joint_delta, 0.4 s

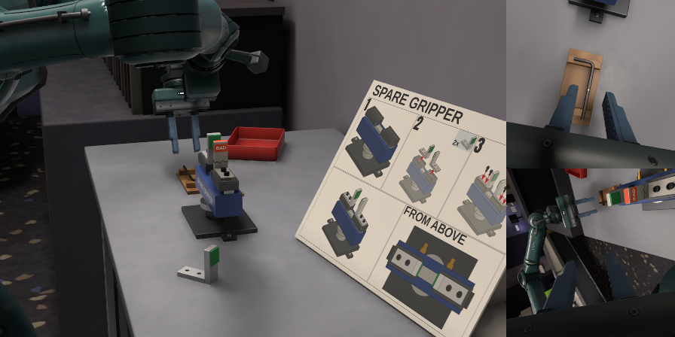R joints 107 47 -109 120 -44 26 -137, 385 9 277, 1 86 -50, 0 -50 -86, 36. L joints 98 68 -122 95 -59 56 -79, 436 314 77, 1 -47 -88, -100 0 -1, 33. Torso joints 405. Base. Camera 153 -1206 541, 26 91 -31, 96 -27 0

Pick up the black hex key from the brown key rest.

R500500500501500500500500 L439476502466510454464500 B500500500
